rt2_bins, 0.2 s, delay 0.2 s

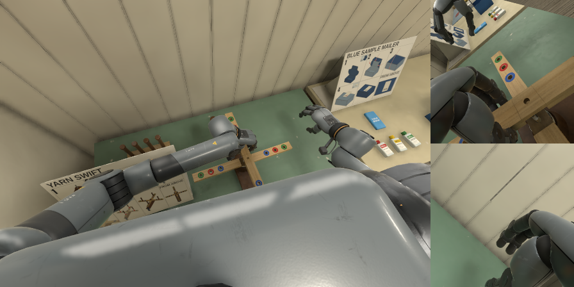R 401 -493 175, 42 -7 -90, 90 12 41, 49, tips 16 14 124, 26 79 125, 6 79 125, -15 79 121. L 367 -209 121, -1 0 -100, -6 100 0, 30, tips 17 -23 124, 26 -70 125, 6 -70 124, -15 -70 120. Base. Head -14 64. Camera 110 -16 791, 42 -11 -90, -25 -97 0

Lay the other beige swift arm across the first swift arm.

0 128 128 128 128 128 128 126 128 128 128 128 128 128 128 128 128 128 128 128 128 129 124 128 128 128 215 128 128 128 128 128 128 128 128 128 128 128 128 128 128 128 128 128
